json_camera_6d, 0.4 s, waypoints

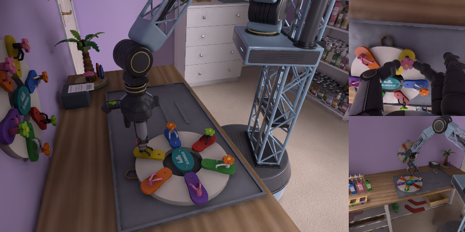R -112 76 748, -1 83 56, -29 -54 79, 30, tips 0 -28 176, 30 100 175, 0 25 178, -30 100 175. Camera 579, 1 -82 -57
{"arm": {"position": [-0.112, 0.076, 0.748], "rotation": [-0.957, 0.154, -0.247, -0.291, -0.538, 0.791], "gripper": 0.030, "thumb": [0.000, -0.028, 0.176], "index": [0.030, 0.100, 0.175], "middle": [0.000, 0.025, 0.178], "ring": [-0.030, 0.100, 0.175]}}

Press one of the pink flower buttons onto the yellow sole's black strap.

{"arm": {"position": [-0.112, 0.089, 0.756], "rotation": [-0.956, 0.156, -0.250, -0.294, -0.534, 0.793], "gripper": 0.016, "thumb": [0.000, -0.017, 0.173], "index": [0.030, 0.099, 0.175], "middle": [0.000, 0.007, 0.172], "ring": [-0.030, 0.099, 0.175]}}
